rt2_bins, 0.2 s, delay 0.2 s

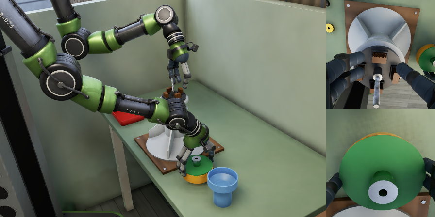R 570 -37 57, 0 1 -100, -84 -54 0, 100, tips 0 -57 145, 12 59 147, -12 59 147. L 517 178 273, 0 0 -100, 53 -85 0, 42, tips 0 30 145, 12 -29 146, -12 -29 147. Base. Camera 580 -921 759, -11 87 -47, 99 8 -8

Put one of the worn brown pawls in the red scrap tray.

0 128 128 128 128 128 128 84 128 128 128 128 128 128 128 128 128 128 128 128 128 128 128 170 128 128 128 128 128 128 128 128 128 128 128 128
